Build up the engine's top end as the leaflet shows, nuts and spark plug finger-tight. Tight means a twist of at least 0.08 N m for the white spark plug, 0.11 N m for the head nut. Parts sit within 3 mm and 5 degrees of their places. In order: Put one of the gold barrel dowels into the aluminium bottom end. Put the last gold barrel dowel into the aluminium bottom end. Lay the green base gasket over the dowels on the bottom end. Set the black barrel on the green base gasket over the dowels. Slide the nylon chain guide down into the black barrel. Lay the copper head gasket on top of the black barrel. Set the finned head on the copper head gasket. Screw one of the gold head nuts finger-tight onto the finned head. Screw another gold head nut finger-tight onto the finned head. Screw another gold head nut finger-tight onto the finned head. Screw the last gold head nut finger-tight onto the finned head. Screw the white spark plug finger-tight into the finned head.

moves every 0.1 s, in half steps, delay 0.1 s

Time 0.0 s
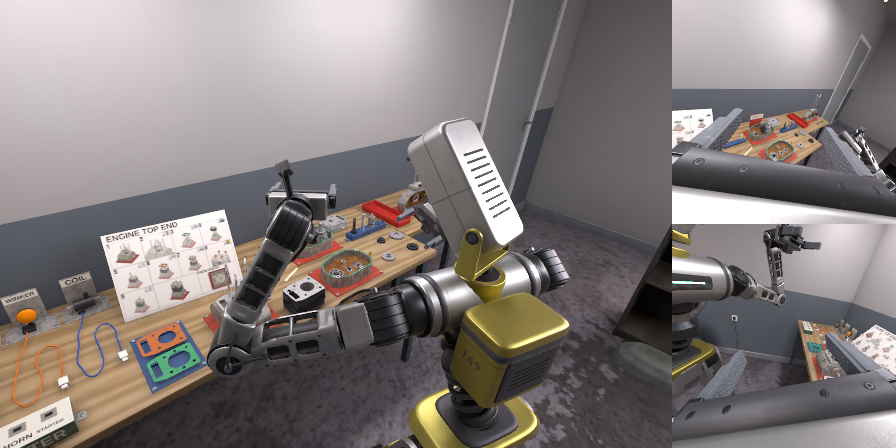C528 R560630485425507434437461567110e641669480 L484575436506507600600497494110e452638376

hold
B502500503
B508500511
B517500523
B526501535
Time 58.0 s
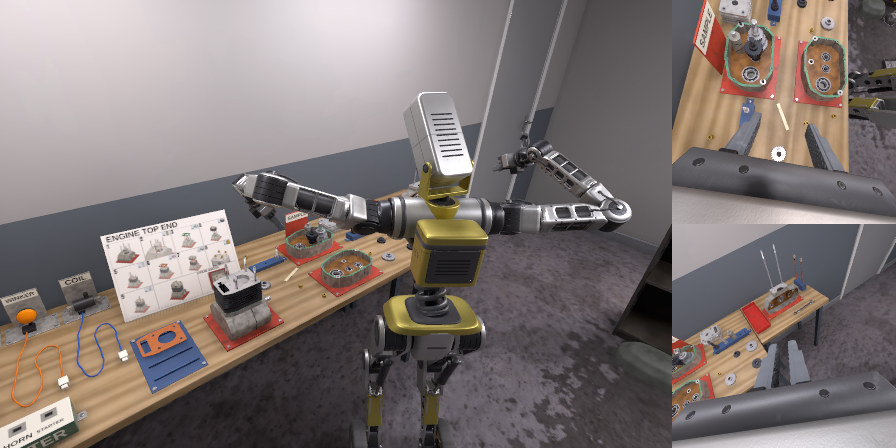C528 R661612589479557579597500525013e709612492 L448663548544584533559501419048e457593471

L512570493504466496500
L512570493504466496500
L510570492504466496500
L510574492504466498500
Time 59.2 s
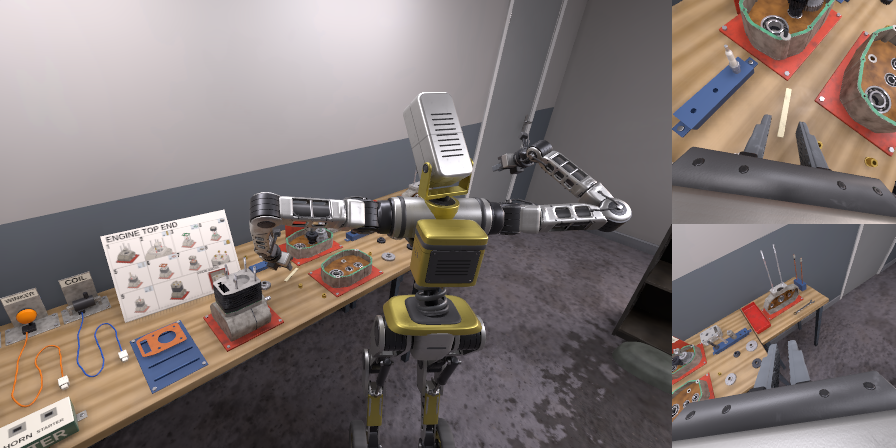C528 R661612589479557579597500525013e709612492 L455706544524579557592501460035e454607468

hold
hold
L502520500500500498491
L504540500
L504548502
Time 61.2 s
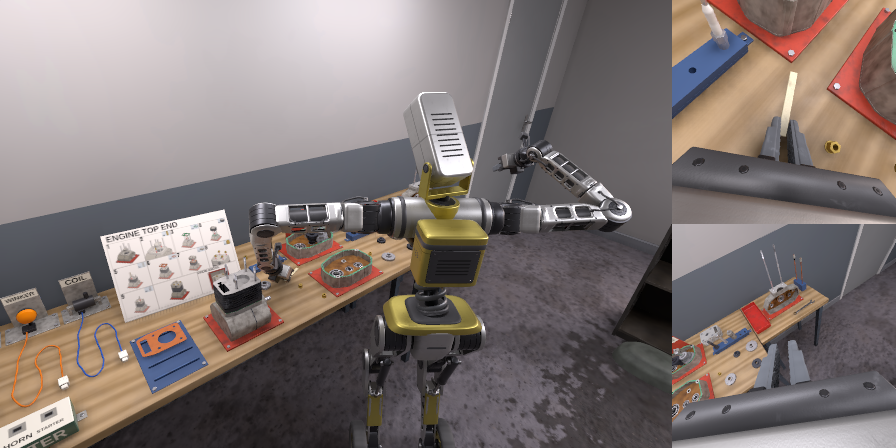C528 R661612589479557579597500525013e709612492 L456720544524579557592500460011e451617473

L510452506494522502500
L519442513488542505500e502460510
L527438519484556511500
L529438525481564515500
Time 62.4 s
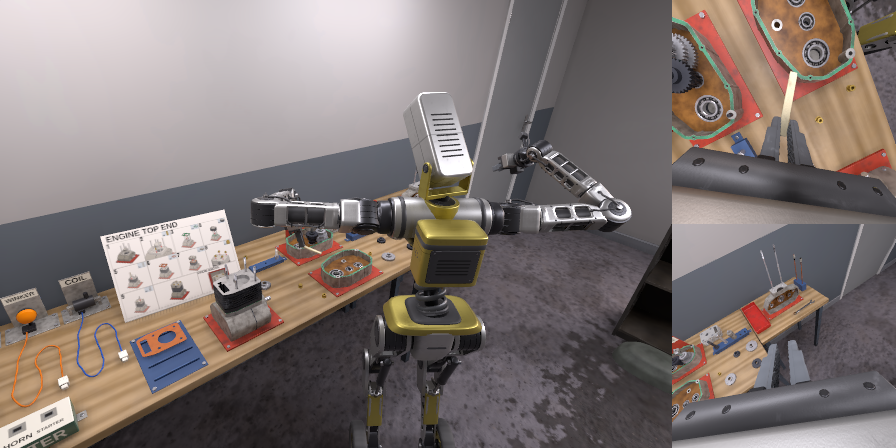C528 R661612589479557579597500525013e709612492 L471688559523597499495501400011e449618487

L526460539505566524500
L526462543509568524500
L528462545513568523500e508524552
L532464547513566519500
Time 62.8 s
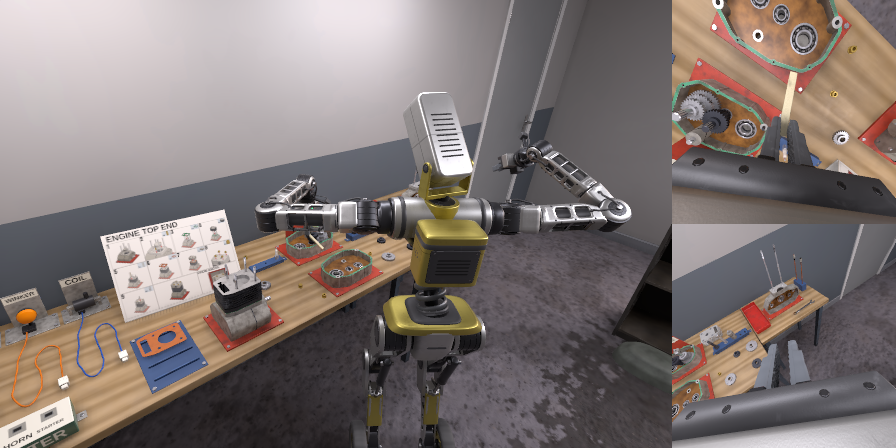C528 R661612589479557579597500525013e709612492 L477679568504600499447501415011e450628499

L534464551515566517500
L536466554519568515500
L538466556521568513500
L542466560524566509500
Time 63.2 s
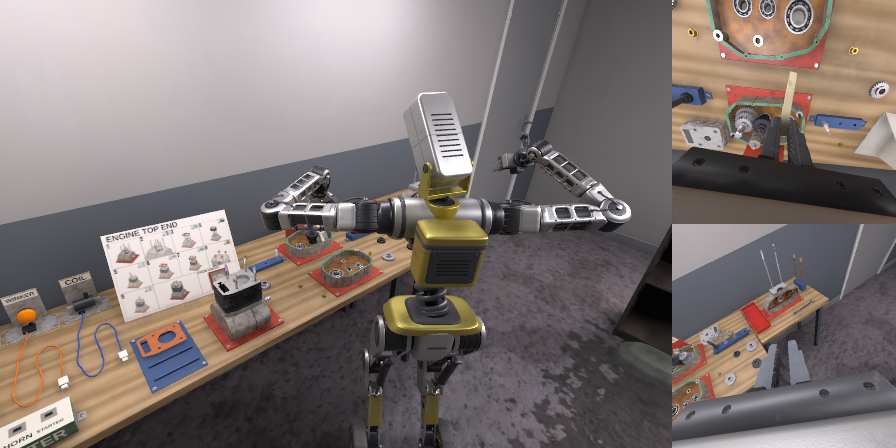C528 R661612589479557579597500525013e709613492 L485671578494599512413501451011e453631509

L545466564524566507500
L547468564524566505500
L544472556522558501500
L536478546518548499500
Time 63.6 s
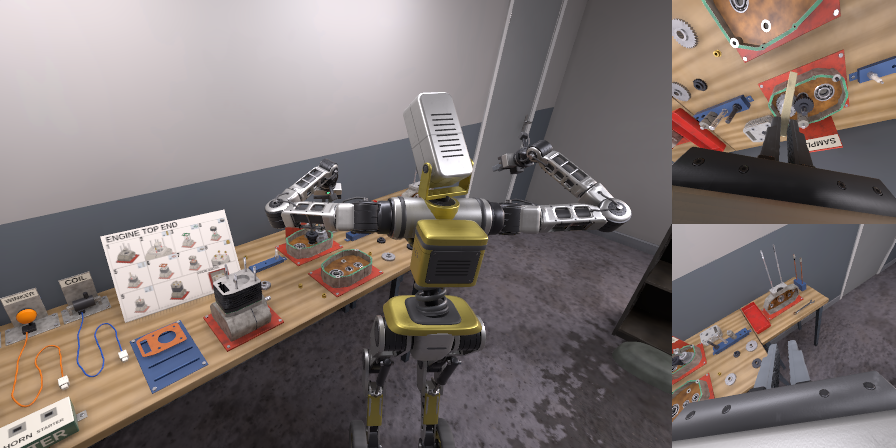C528 R661612589479557579597500525013e709613492 L495664592500595531400501498011e455633517

L523488527512528499500
L510496510504510500500
hold
L498500500500500500500
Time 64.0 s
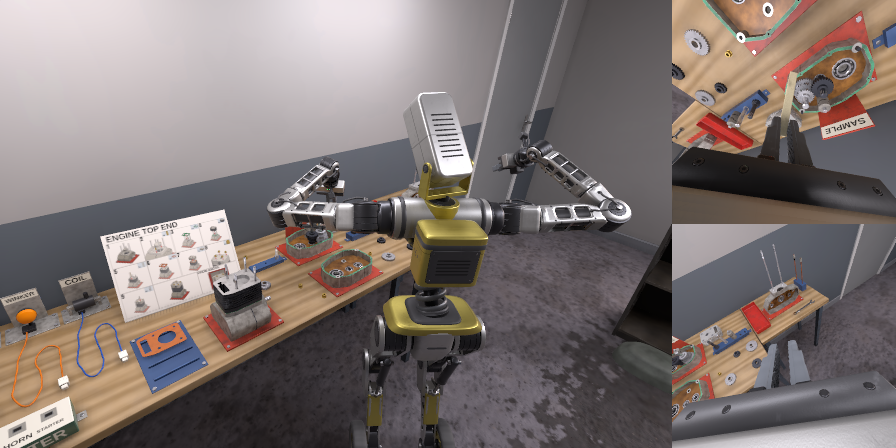C528 R661612589479557579597500525013e709613492 L499662596507593537401501516011e457634519

hold
hold
B497500505
B490500515
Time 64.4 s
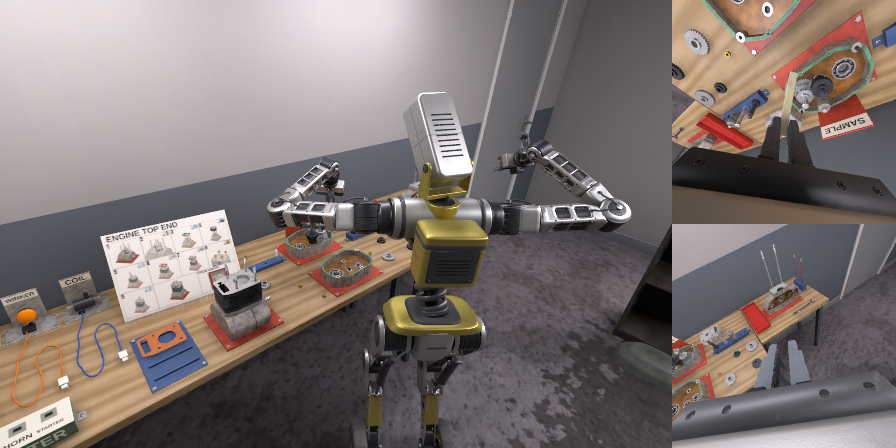C528 R661612589479557579597500525013e709613492 L498662596507593537401501516011e457634519

B482500528
R498498498 L498498496 B474499540
B467498551
B462498560
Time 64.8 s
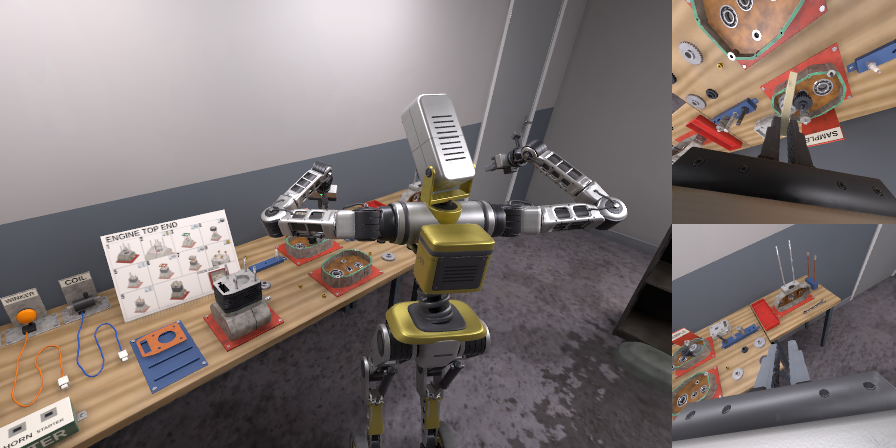C528 R651612587472557577594500534013e708613495 L489662580503593537400501506011e455634503

R500498498 L500498496 B457498567
B454497573
R498500498 L500500498 B452496576
B451496577
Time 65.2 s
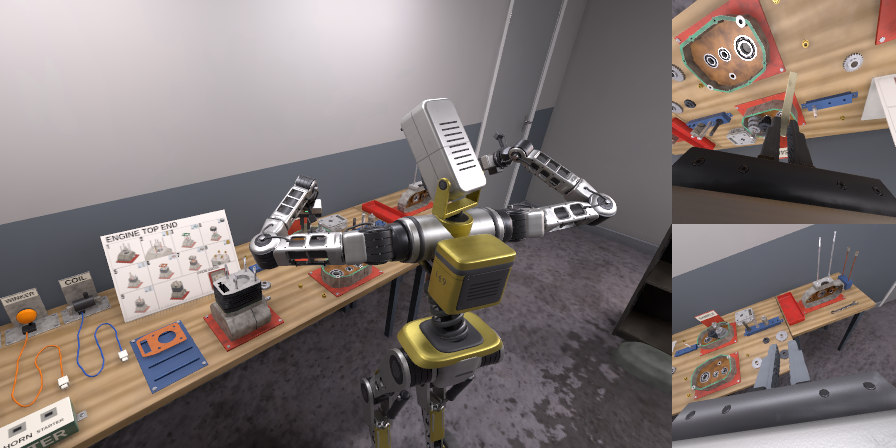C528 R630612581457557569585500553013e705613503 L473662540496593537401501486011e455633460

B452497576
B454497573
B457497568
R502500502 B462497560
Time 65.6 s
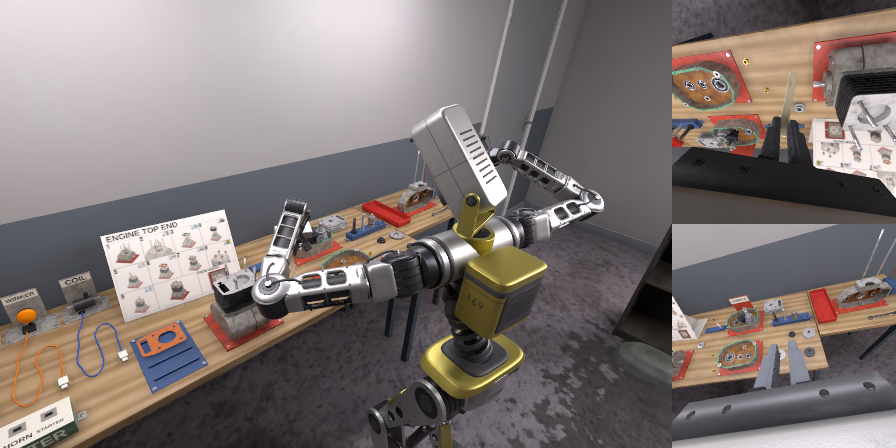C528 R609612569442557558571500570013e701613510 L466662494488593535407501464011e467633412

B468498551
B475499540
R500502502 B483500528
R502502502 L500500504 B491500516
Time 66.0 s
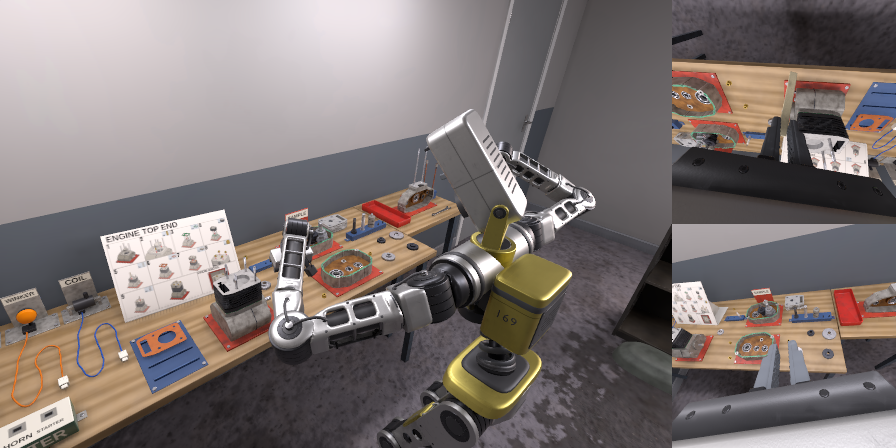C528 R599612560435557549560500580013e697613514 L467662465483593533413501451011e481633380

R502502502 L500500506 B499500507
B510500508
B524500517
B537501528
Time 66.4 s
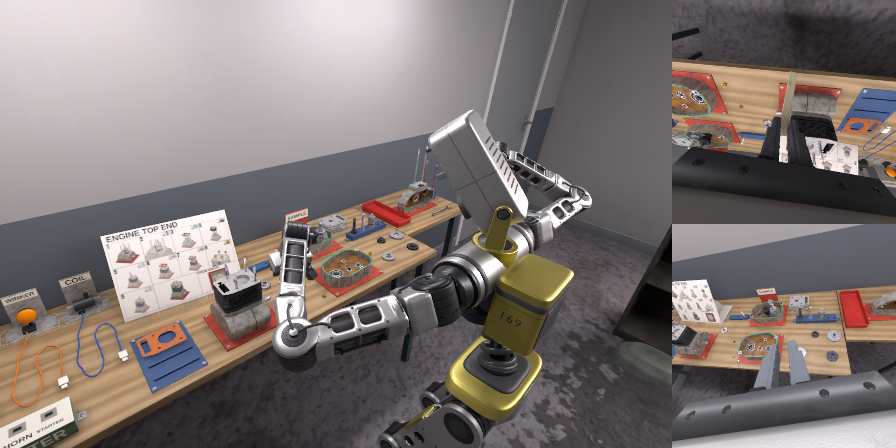C528 R594612560433557547558500582013e694613516 L465661462481593533414501448011e483634376

R494502504 L496504500 B547502536
B555502543
B560503547
B563503549
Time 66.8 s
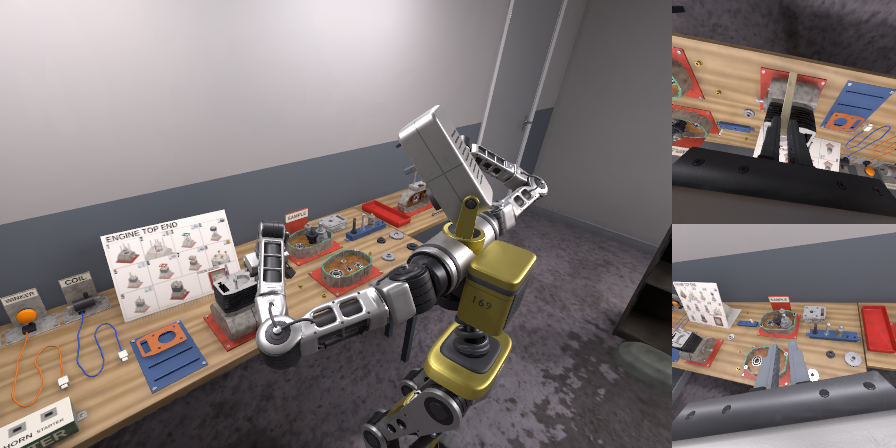C528 R563612573428557539548500588013e671613539 L447662460478593530421501439011e475633377

R498500500 B563503549
B560503547
B554502543
B546502536
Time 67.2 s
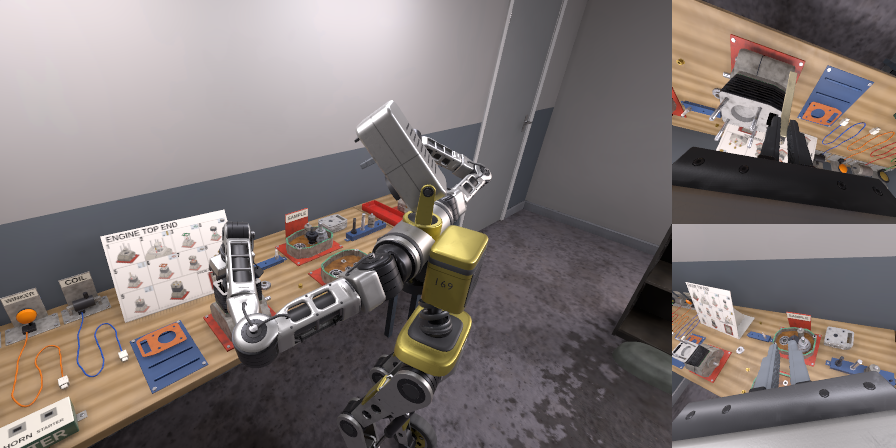C528 R522612584423558528535500594013e634613566 L423662456474593527430501428011e464633377

B536501528
B524501519
L502498500 B511500509
R506498498 L502498502
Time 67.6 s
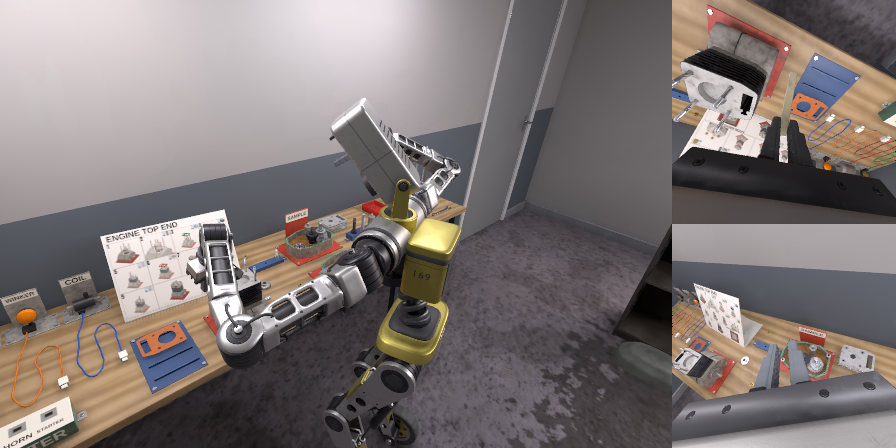C528 R500612588421558522528500596013e609613580 L411662452472593525436501423011e457633377

hold
hold
hold
hold
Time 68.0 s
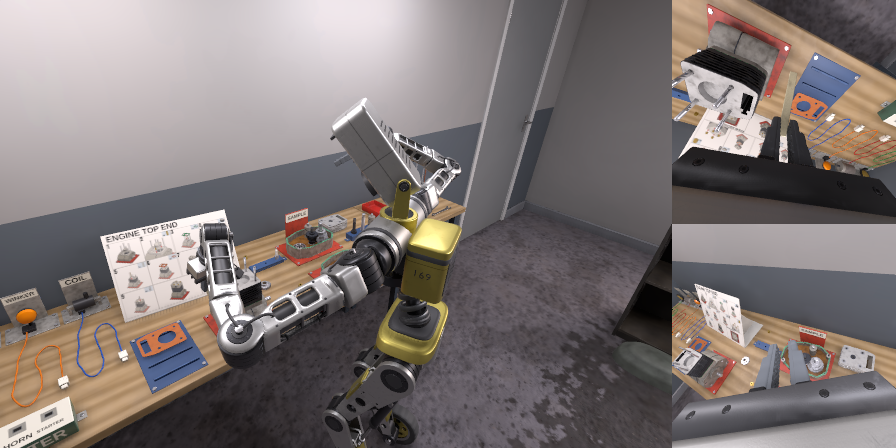C528 R501612587421557523528500596013e609613580 L412662452472593525436501423011e456634377

hold
L507492520500506500500
L514486545500512500500
L519480565498518500500
L519478571498520502500
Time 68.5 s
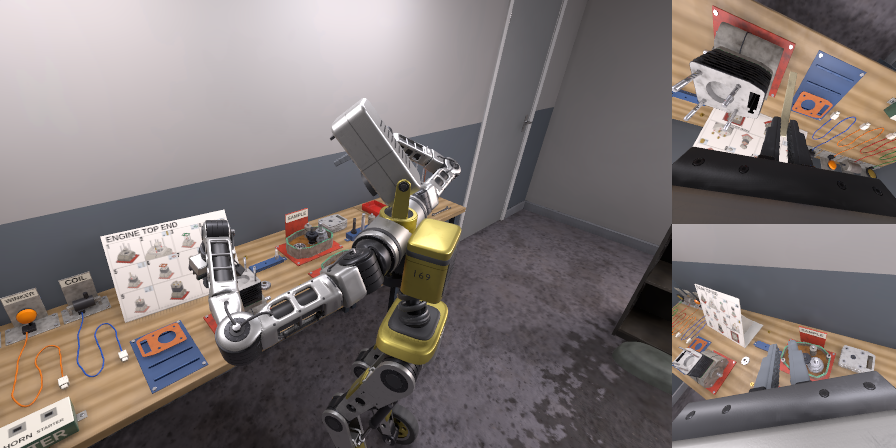C528 R501612587421557523528500596013e609613580 L413660457473593526433501426011e454634380

L517482561500516502500
L514488545500512500500
L509492524
hold
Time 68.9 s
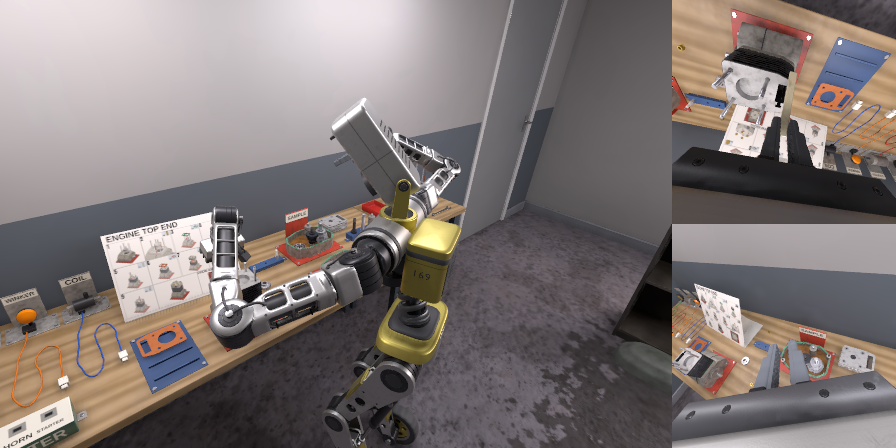C528 R501612588421557523528500596013e609613580 L417657470476593528424500435011e449635391

hold
L500500500
hold
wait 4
L492496510515502513500
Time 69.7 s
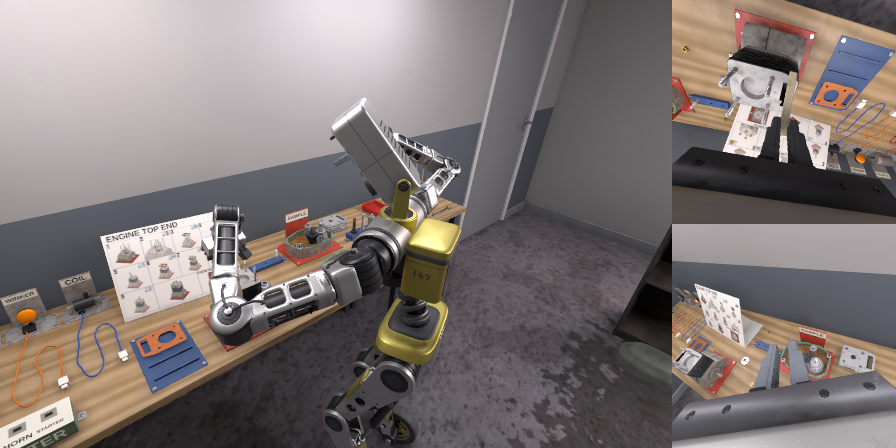C528 R501612588421557522528500596013e609613580 L418656471476593528424500435011e448635392

L483494521529502525500
L477496525539500534500
L477500529541500534500
L481500525539502532500
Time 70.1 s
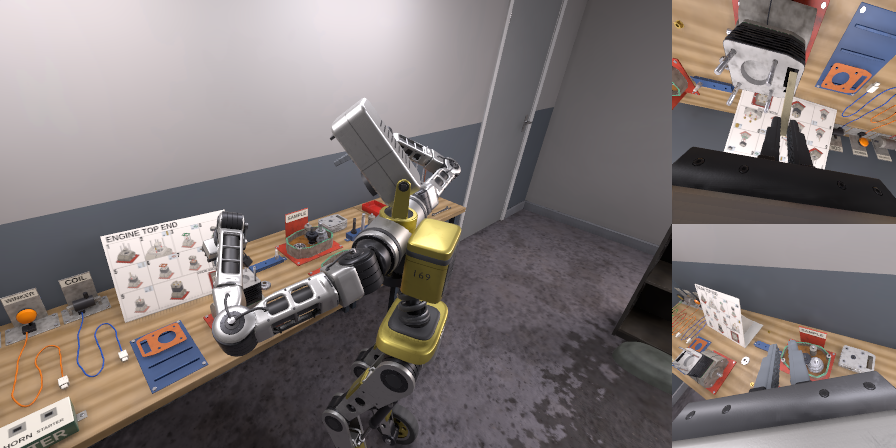C528 R501612588421557522528500596013e609613580 L414655474463582544424500436011e452637385

L485500519531500527500
L492498512519500517500
hold
hold
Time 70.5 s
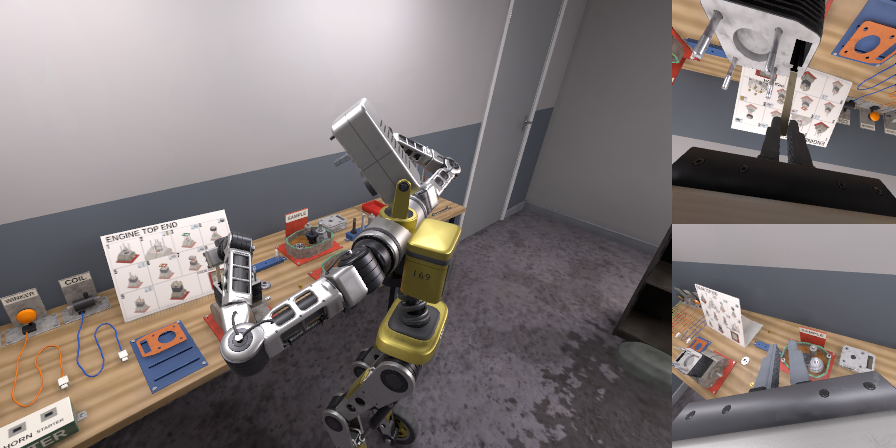C528 R501612588421557522528500596013e609613580 L411655479450561561423501436011e458641378

hold
L500508498498500498500
L500514498
L500518500
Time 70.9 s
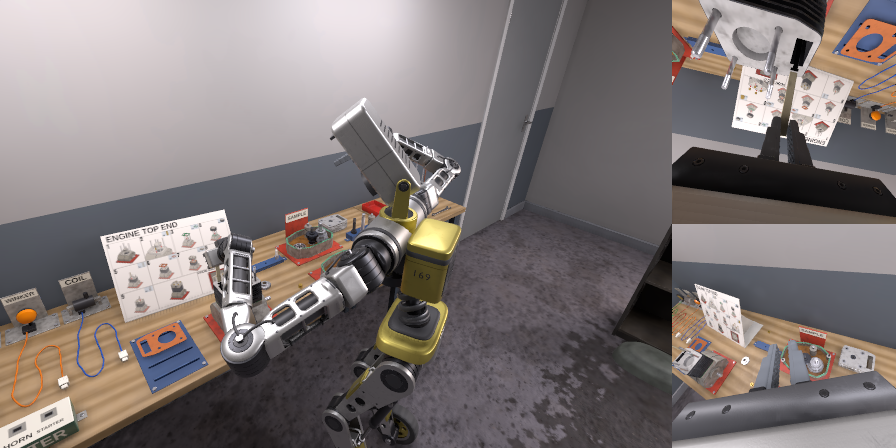C528 R501612588421557522528500596013e609613580 L411656479450562561423501436011e458641378

L500518500
hold
L500504500
hold
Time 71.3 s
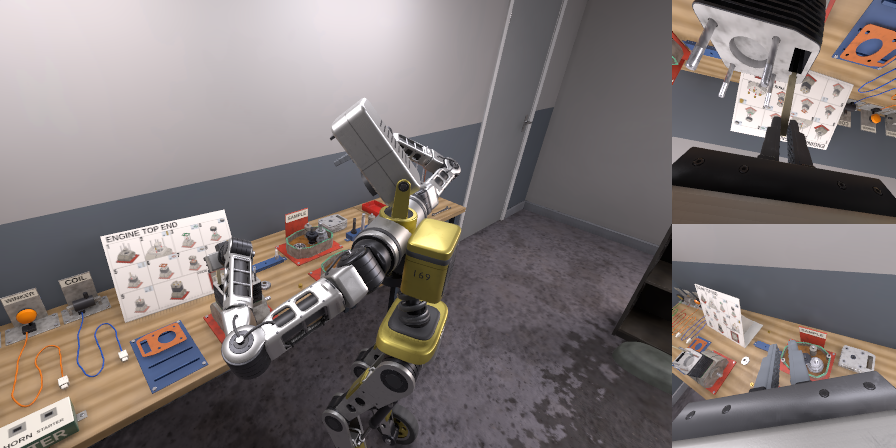C528 R501612588421557522528500596013e609613580 L411659479450562561423501436011e458642378

hold
L500530500
L500558500
L500572500
L500568500
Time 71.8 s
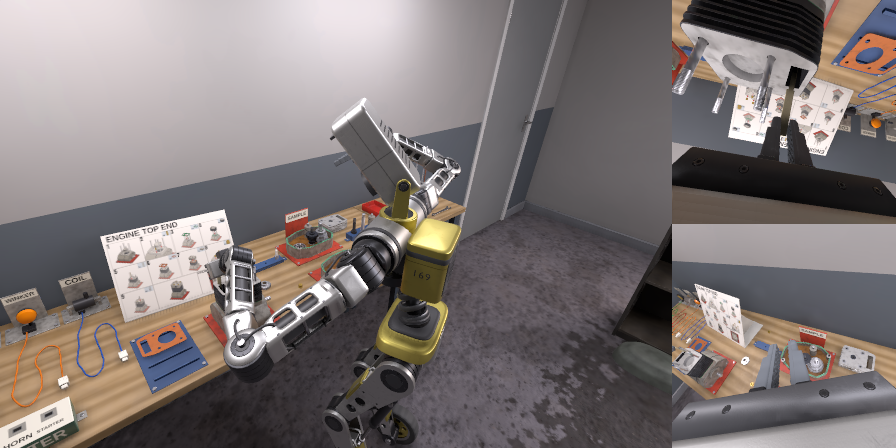C528 R501612588421557522528500596013e609613580 L411667479450562561423501436011e459644377

L502550500
L500528498
L500512498
hold
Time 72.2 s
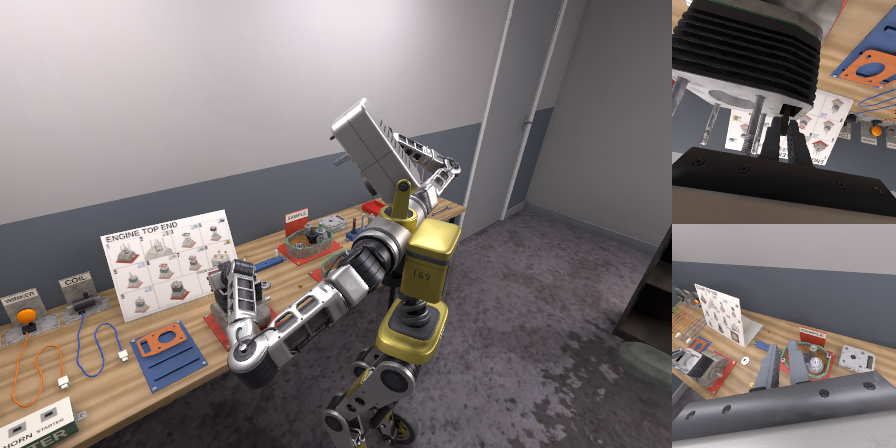C528 R501612588421557522528500596013e609613580 L411676479450561561423501436011e461647377

hold
L500506500498500498510
L500506500498500498506
L500500500
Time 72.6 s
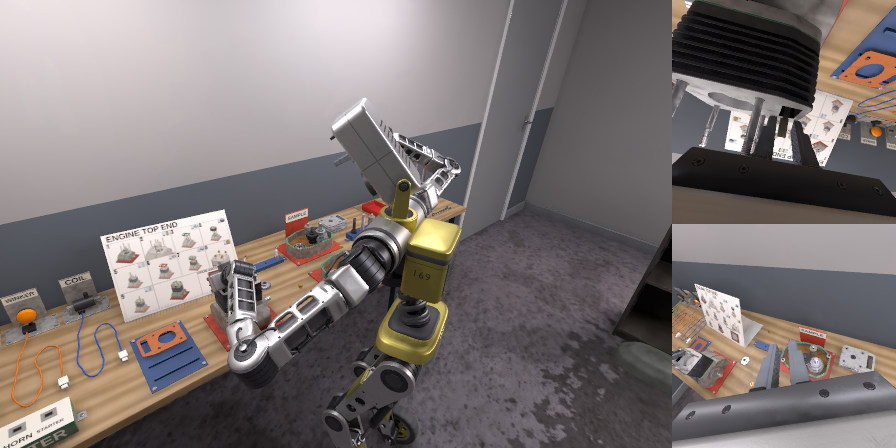C528 R501612588421557522528500596013e609613580 L411677479450562561423501436021e461647377

hold
L508490490
L523472475
L525470471
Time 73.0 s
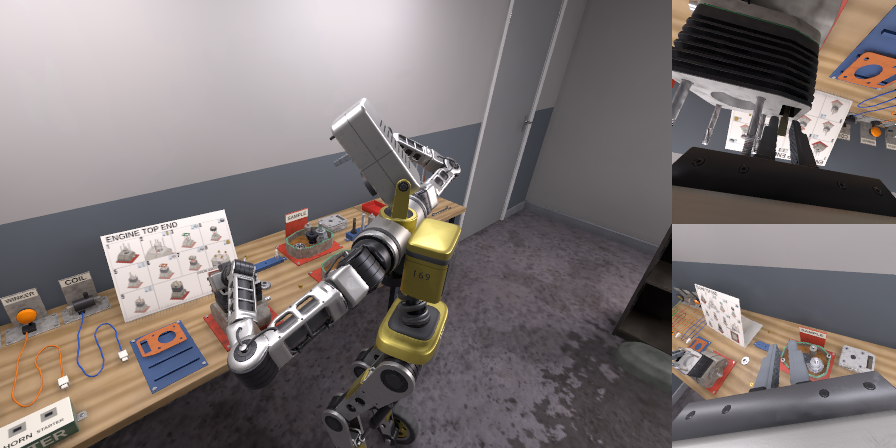C528 R501612588421557522528500596013e609613580 L413675477450562561423501436017e462647376

L515484485
hold
hold
hold
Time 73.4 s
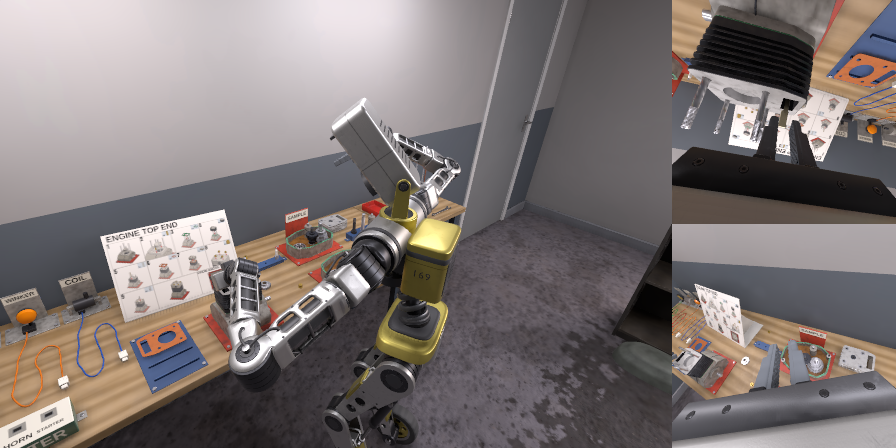C528 R501612588421557522528500596013e609613580 L415672474450562561423501436017e464643372

L500494498500498500540
L508470490496488496540
L515442487490476492540
L527418515491466484540
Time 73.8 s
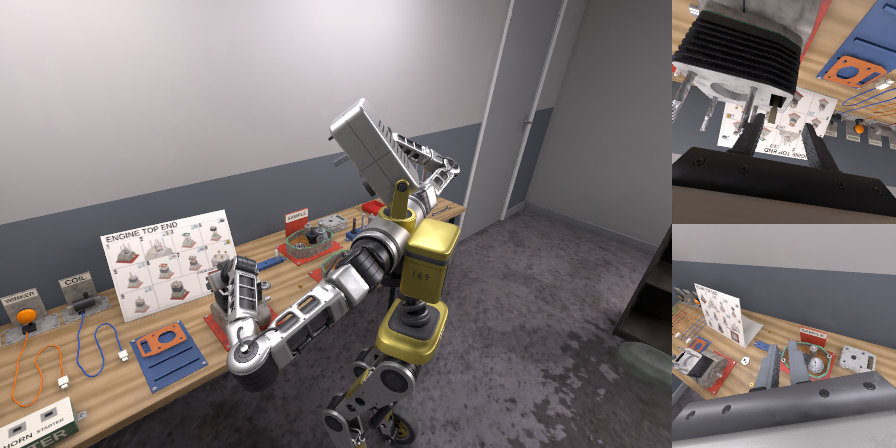C528 R500612587422558522527500596013e609613580 L413670470447566554428500430053e463642372

L515416531487450477540
R502502504 L481440523483438469524
R494502498 L467452519485436467500e430468633
L461462512487438467500e450442604
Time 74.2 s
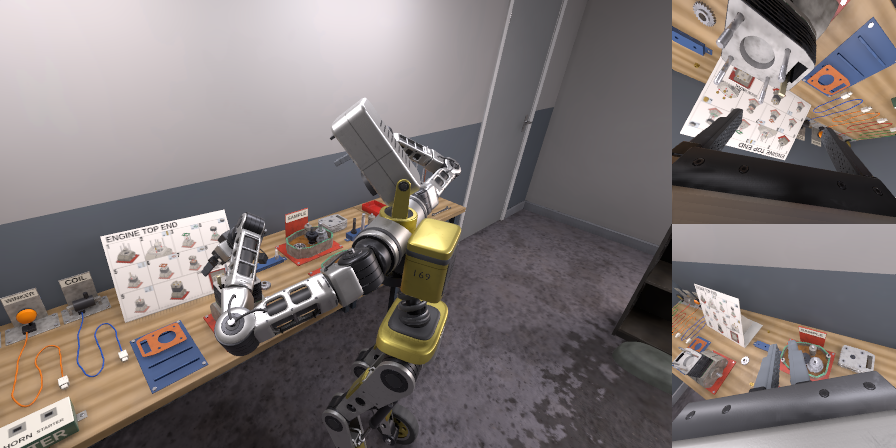C528 R501612588421557523528500596013e609612580 L413655475445579526459502409110e451642392

L456470504491438468500e465426581
L450488492495438466500e478428557
L449502480499438466500e486436541
L451514474505436466500e493448526
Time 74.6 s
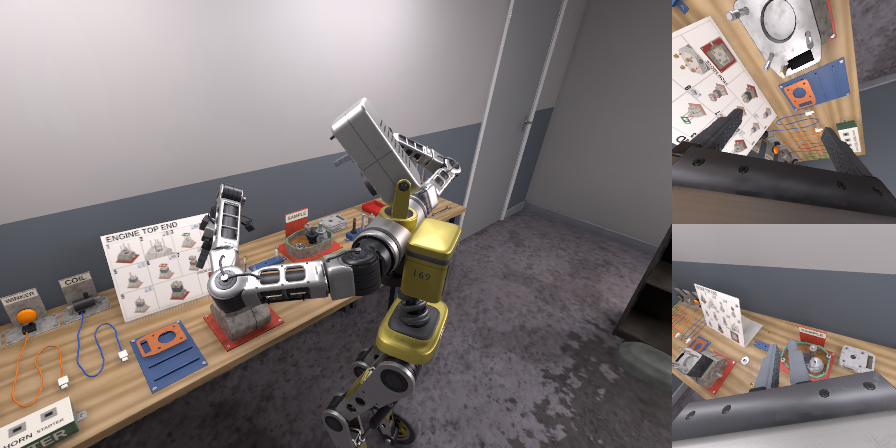C528 R501612588421557523528500596013e609612580 L404650475462592498504500400110e443628410

L457524470509436466500e495458518
Re500500500 L459530468513438469500e499474514
L461532468517438471500
R500500500 L465538471519438473500
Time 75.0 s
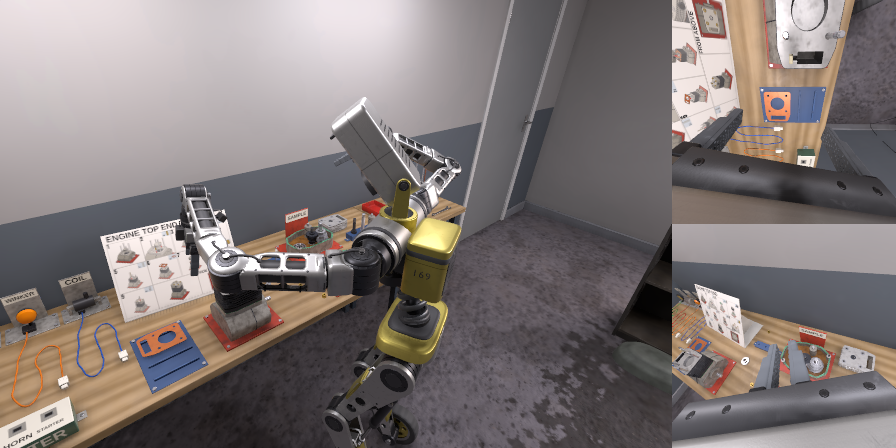C528 R501612588421557523528500596013e609612580 L395655469488599493550500413110e442619415

L469540475523438475500
L469544475525438479500
L469546477527438481500
L471550479531438485500
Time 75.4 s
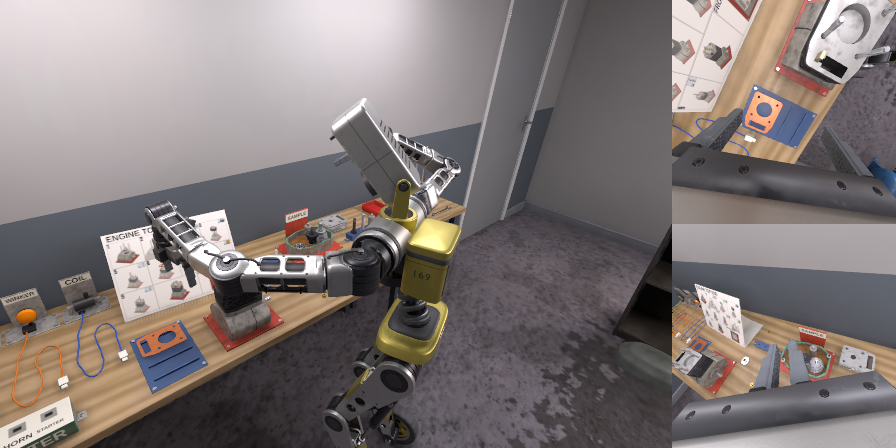C528 R501612588421557522528500596013e609613580 L388664464507599510583500445110e442622417

L471552481532436489500
L471554481534436493500
L471556485534438495500
L473560487534438499500
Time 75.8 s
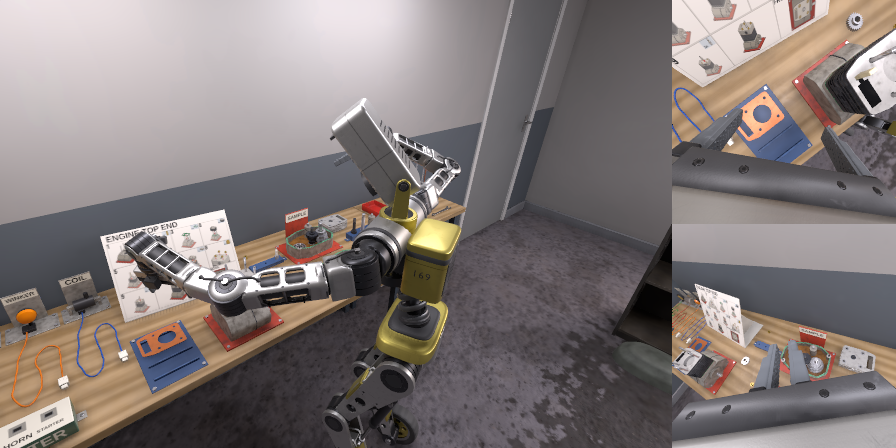C528 R501612588421557522528500596013e609613580 L381676460504593536599500489110e443631409

L473564487534438505500
L473570487534438509500e543566432
L474574489534438511500e547562440
L478576491529440515500
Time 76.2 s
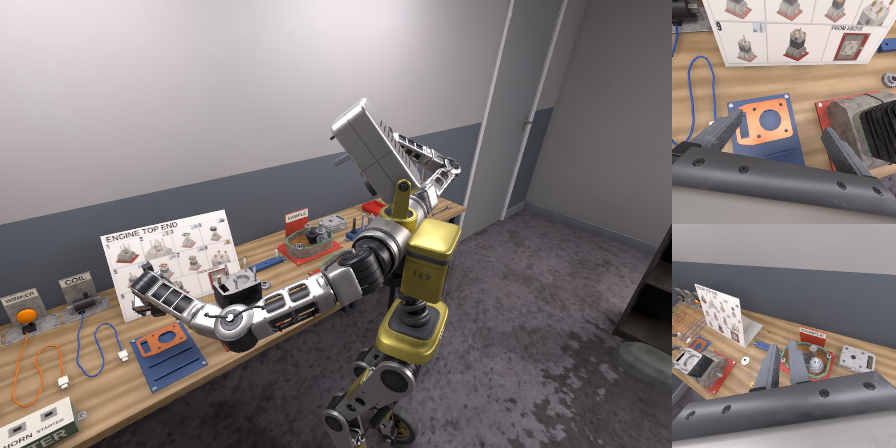C528 R501612588421557522528500596013e609612580 L375690457480581555594500535110e449643395

L482574493525446517500
L490562496517464513500
L494544498508484506500
L498522502
